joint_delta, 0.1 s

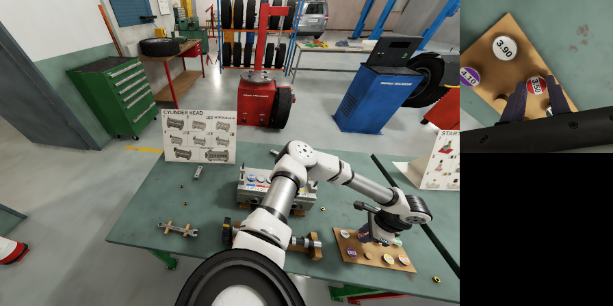R joints 16 91 107 89 89 73 8, 530 -473 833, 1 0 -100, 93 -38 1, 30. Torso joints 682. Base. Camera 251 12 1478, 71 10 -69, 14 -99 0

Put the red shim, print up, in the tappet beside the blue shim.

R500500500500500500500470 B500500500
